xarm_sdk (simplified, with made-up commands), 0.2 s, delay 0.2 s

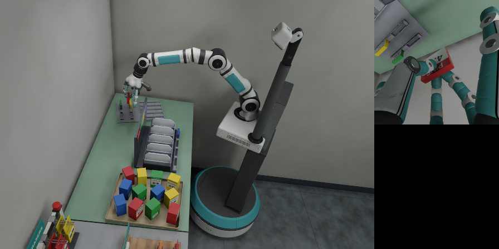R 727 326 243, 27 21 -94, 74 58 35, 11, tips 0 -14 147, 93 -30 143, 8 11 147, -8 11 146, -94 -31 143. Base. Camera -79 1442 1228, 26 -71 -65, -89 -44 13
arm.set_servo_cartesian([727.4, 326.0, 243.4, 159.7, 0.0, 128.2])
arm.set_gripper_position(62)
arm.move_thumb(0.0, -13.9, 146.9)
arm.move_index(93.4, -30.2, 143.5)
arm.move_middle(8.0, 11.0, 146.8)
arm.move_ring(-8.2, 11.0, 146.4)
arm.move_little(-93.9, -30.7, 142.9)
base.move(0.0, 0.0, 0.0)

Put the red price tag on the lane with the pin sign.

arm.set_servo_cartesian([642.4, 360.2, 295.9, 160.2, -0.2, 125.9])
arm.set_gripper_position(0)
arm.move_thumb(0.0, -5.9, 142.7)
arm.move_index(89.6, -29.0, 144.7)
arm.move_middle(5.0, 6.2, 143.6)
arm.move_ring(-5.5, 6.7, 143.6)
arm.move_little(-89.9, -29.7, 145.0)
base.move(0.0, 0.1, 0.0)
